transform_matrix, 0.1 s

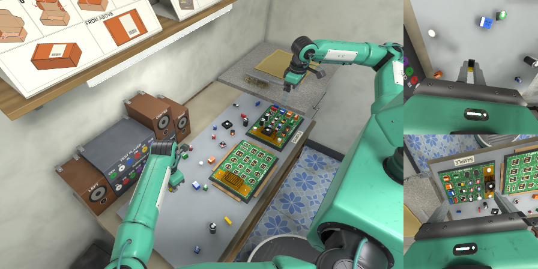R 424 -381 237, 0 0 -100, 0 100 0, 110. L 593 198 99, 0 0 -100, -99 16 0, 14. Base. Camera 199 467 867, 45 -52 -73, -78 -62 -4
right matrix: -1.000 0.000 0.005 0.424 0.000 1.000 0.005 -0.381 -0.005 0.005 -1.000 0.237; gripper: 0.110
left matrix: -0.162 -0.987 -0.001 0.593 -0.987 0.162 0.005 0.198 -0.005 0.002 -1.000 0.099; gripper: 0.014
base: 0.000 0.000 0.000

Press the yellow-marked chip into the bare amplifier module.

right matrix: -1.000 0.000 0.005 0.425 0.000 1.000 0.005 -0.381 -0.005 0.005 -1.000 0.237
left matrix: -0.136 -0.991 -0.001 0.564 -0.991 0.136 0.006 0.142 -0.006 0.002 -1.000 0.098; gripper: 0.000
